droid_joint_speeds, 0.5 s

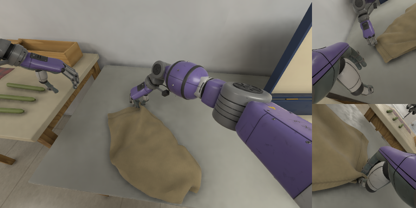R joints 96 5 -82 45 103 -56 -73, 582 77 21, 11 2 -99, -14 99 0, 2, tips 16 41 122, 20 58 124, 4 59 124, -13 56 122. L joints 114 68 -89 78 121 -67 -61, 536 345 182, 0 0 -100, -43 90 0, 50, tips 15 -14 124, 21 -79 125, 4 -79 125, -13 -79 122. Torso joints 401. Base. Head 0 50. Camera 173 0 516, 64 0 -77, 0 -100 0

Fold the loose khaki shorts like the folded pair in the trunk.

[0.05, 0.02, 0.00, 0.12, -0.03, -0.01, 0.13, 1.00, 0.000, 0.000, 0.000, 0.000, 0.000, 0.000, 0.000, 0.000, 0.000, 0.000, 0.000, 0.000, 0.00, 0.00, 0.00, 0.00, 0.00, 0.00, 0.00, 0.48, 0.000, 0.000, 0.000, 0.000, 0.000, 0.000, 0.000, 0.000, 0.000, 0.000, 0.000, 0.000, 0.000, 0.000, 0.000, 0.000, 0.00, 0.00]
